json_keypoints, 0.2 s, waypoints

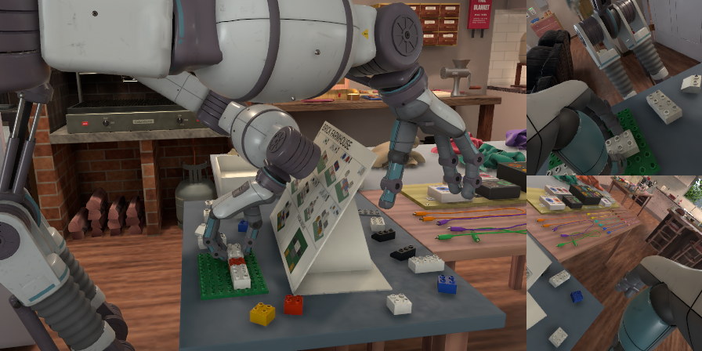R 505 -612 1013, 1 0 -100, 100 -1 1, 119, tips 21 -14 152, 30 130 154, 6 130 155. L 321 -260 815, 3 14 -99, 97 -26 -1, 26, tips 21 -34 153, 34 -80 155, 8 -80 154. Base. Camera -4 -1130 1224, 40 88 -26, 91 -42 -2
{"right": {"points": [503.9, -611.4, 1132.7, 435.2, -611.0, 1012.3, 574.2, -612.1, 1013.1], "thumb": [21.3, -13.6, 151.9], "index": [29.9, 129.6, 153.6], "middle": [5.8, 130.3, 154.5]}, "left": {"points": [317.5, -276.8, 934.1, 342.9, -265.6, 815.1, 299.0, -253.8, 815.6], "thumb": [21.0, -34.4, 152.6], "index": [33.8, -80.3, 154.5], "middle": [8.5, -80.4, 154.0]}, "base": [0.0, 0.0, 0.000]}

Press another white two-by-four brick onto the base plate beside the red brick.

{"right": {"points": [504.0, -611.2, 1132.7, 435.2, -610.8, 1012.3, 574.2, -611.9, 1013.1], "thumb": [21.2, -13.5, 151.9], "index": [30.0, 129.5, 153.6]}, "left": {"points": [316.7, -276.3, 923.2, 334.9, -263.2, 804.4, 305.3, -255.3, 804.6], "thumb": [23.6, -61.4, 143.6], "index": [31.8, -65.6, 150.2], "middle": [8.2, -68.0, 149.1]}}
